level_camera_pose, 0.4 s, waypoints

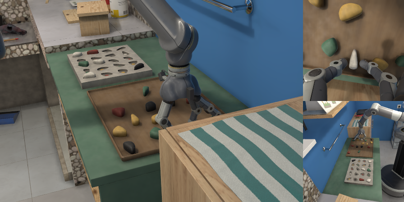R 53 595 994, -1 100 0, 88 1 47, 31, tips 0 -28 176, 30 124 157, 0 26 178, -30 125 157. Base. Camera 628, -2 45 89, 100 5 0
R513649499499600500588501547031t500500500i500500500m500500500r500500500 B500500500

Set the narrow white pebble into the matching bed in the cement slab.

R513649499500600500588501547016t500508500m500492500r500500501 B500500501
